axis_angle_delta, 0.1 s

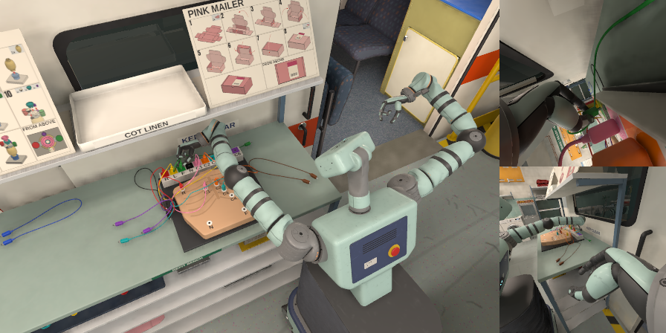R 431 -362 199, -51 57 -64, 74 67 0, 16, tips 13 19 104, 13 59 105, 5 37 62. L 700 443 77, -62 64 -45, -68 -73 -10, 1, tips 13 -29 104, 13 -47 105, 6 -37 53. Base. Camera -224 565 1096, 58 -28 -76, -44 -90 -2

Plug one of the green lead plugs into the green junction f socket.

right position: 0.1 0.0 0.0; gripper: 1.6; thumb: 0.0 0.0 0.0; index: 0.0 0.1 0.0; middle: 0.0 0.0 0.0
left position: -0.1 -0.1 -0.6; rotation: -0.72 0.69 -0.06 0.4; gripper: 0.0; thumb: 0.6 -3.6 -2.2; index: 0.9 3.7 -2.7; middle: 0.0 0.0 0.0
base: 0.0 0.0 0.0
